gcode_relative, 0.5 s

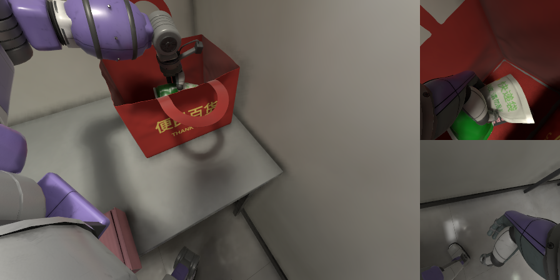R 28 -304 437, -10 60 -80, 13 -78 -61, 45, tips 15 17 124, 21 77 125, 4 77 125, -13 77 122. L 505 370 867, -25 -24 -94, -67 -66 34, 23, tips 15 -24 124, 20 -52 125, 4 -71 125, -13 -56 121. Base. Head 32 54. Camera 163 38 1255, 50 30 -81, 52 -85 0

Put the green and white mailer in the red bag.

T2 G91 G1 X0.3 Y-0.4 Z-53.1 A-0.6 B0.2 C0.0 S21.4
